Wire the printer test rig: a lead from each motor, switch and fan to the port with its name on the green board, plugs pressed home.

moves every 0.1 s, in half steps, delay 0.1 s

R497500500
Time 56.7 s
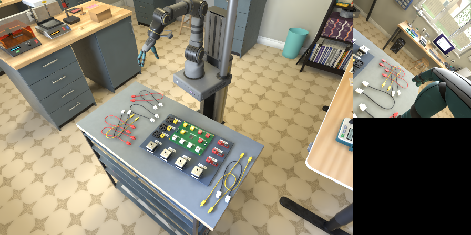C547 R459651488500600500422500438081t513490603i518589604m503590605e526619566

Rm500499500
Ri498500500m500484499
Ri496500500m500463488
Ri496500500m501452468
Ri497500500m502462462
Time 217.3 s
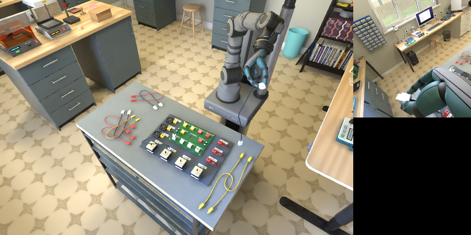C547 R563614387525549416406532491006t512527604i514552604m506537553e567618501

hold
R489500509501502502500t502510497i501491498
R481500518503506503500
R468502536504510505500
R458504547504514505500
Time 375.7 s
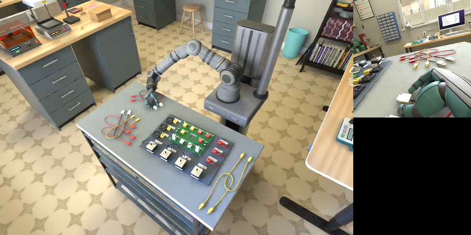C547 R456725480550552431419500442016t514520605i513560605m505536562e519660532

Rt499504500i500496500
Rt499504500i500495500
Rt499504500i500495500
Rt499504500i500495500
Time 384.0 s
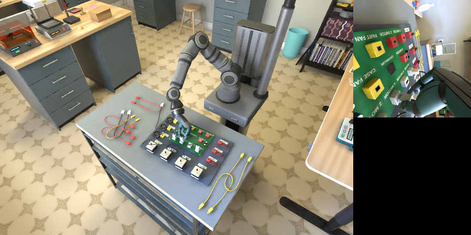C547 R497715412471584454580496440006t513526605i513553605m505538554e522639507

Rt501514495i502486495
R500502500499502498500t502521492i504479492
R502502499i504478491
R502504499497504497500t502521492
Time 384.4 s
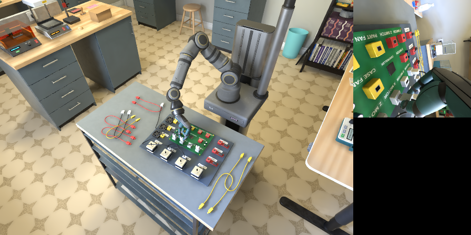C547 R497715412471584454580495440005t513528604i513553605m505538553e522639507

R499504498497504497500
Rt504521492
hold
hold
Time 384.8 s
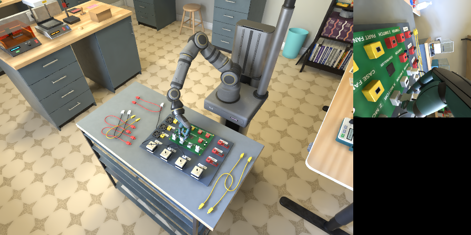C547 R497715412471584454579493439005t512528604i514552605m505538553e522640508

R499504498499502498500
R499506498497506497500
R499508498496508495500
R500508500496508495500
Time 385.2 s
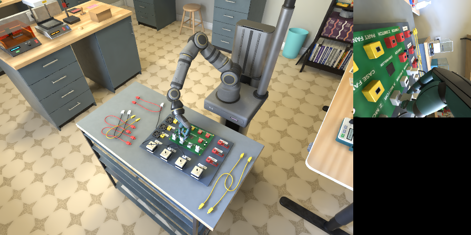C547 R497715412471584453578492438005t512528604i514552605m505538553e521640509

R499510498496506495500
R499510498498506494500
hold
Rt506521491
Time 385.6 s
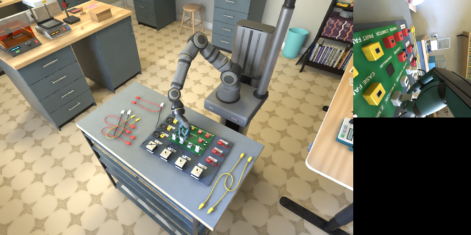C547 R497716412471583453575489435005t511528604i514552605m505538553e521641510

hold
hold
Rt507526488i504474487
Rt508527488i505472487
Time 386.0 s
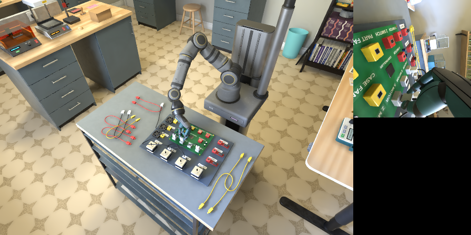C547 R497716412472583453574488434004t511528604i514552605m505538553e521642511

Ri505472486
Rt508528487
R499508498499500498500
R499508498497502497500
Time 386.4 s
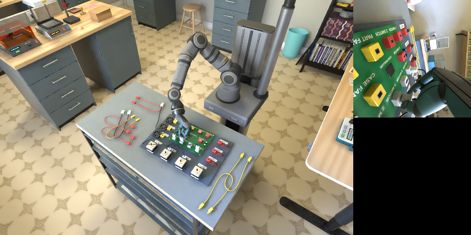C547 R497716412472583453574488434004t512528604i513552605m505538553e521642511

R497510497
R497512497497500497500
R497514497497500497500
hold
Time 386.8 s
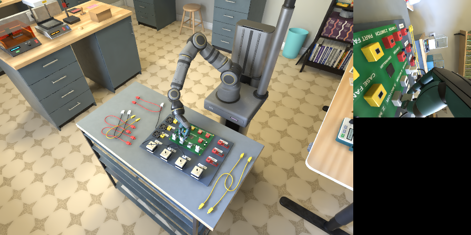C547 R497716412473583451574485434004t511528604i513552605m505538553e520643512

R499514496
R499516496
hold
R499514496
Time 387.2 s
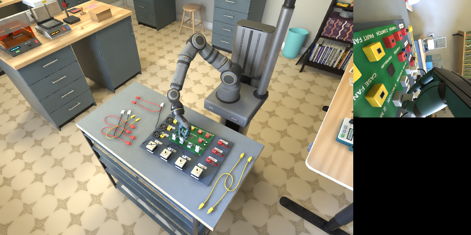C547 R497717412473583451573484434004t512528604i513552605m505538553e519644512

hold
hold
hold
Rt508528487i505474488
R499508496503500500500t509527488i505475489
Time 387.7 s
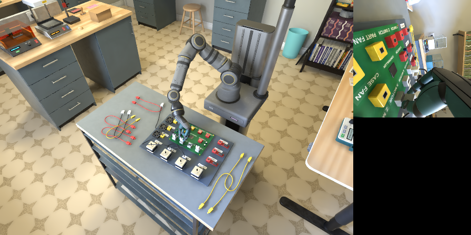C547 R497717412473583451573484434004t512528604i513552605m505538553e519644512

R499508496506500501500
R501508494507500502500t509525489i505476489
R501508494507502502500
R502506493504514502500i504477490
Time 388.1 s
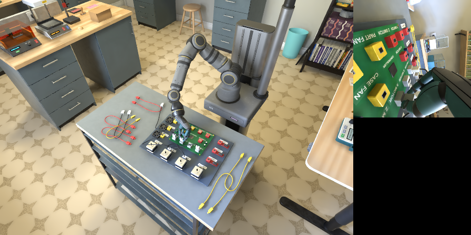C547 R497717412472584453574487434005t513527604i513552605m505538553e520643511

R503506495503524500500
R502508496502510499500t508525490
R500508497502486499500i503477490
R497506497500466500500t507524490
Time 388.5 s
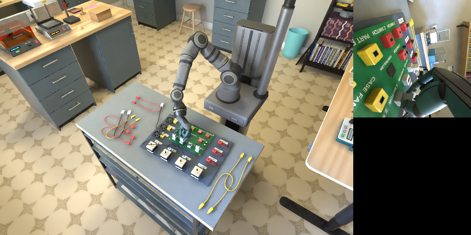C547 R497717412468584456569488428005t513527604i515552605m505538553e521641510

R499506498500464500500
R499506498500486500500
R502506496502510499500
R502506496502520499500
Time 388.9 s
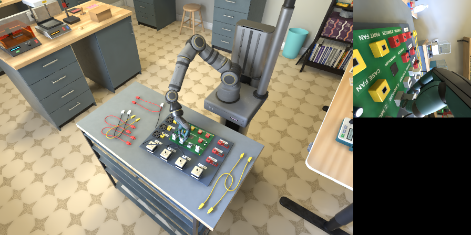C547 R497718412475584452579489439005t515527604i513552605m505538553e519643509

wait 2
R500506497
hold
R499500498500500500500t505519493i503483493
Rt502506498i501494498
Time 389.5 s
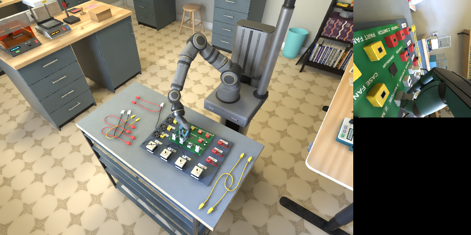C547 R497718412472584454574489434005t514527604i513552605m505538553e520642509

Rt500499500i500501500
Rt500499500i500501500
Rt500498500i500502500
Rt500498500i500502500
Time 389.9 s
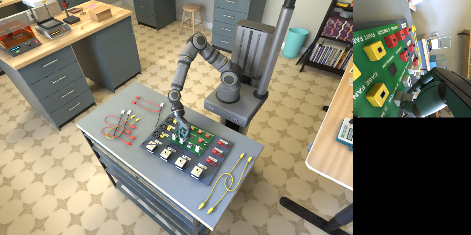C547 R497718412472584454574489434008t514525604i513554605m505538553e520642509

Rt500494500i500505500m500500501
Rt500492500i500507500m500501503
Rt499494500m500500505
Rm500500505
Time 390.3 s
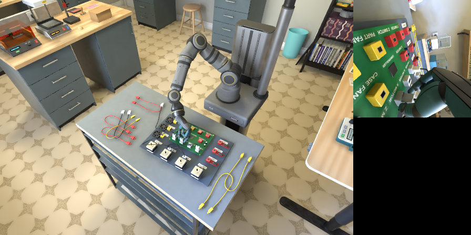C547 R497718411472584454574489434015t514520604i513558605m505538554e520642509

Rm500500505
Rm500499504
Rm500499503
R500500500m500499502
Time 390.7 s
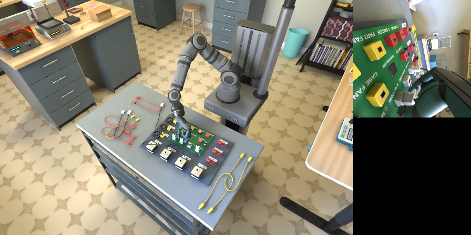C547 R497718411472584454574489434019t513517604i513561605m505537561e520642509

R503496500
R506484508
R510468515
R517446527499500498500
R519428536500502497500
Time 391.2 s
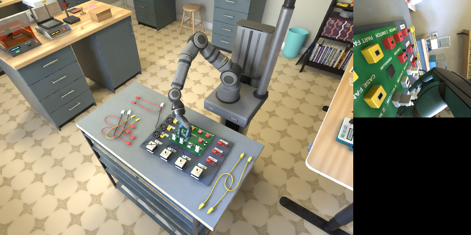C547 R498715413472584454574489434019t513517604i513561605m505537562e522640511

R513422544506504495500
R497428547514508491500
R478442549520514486500
R459454551526520481500
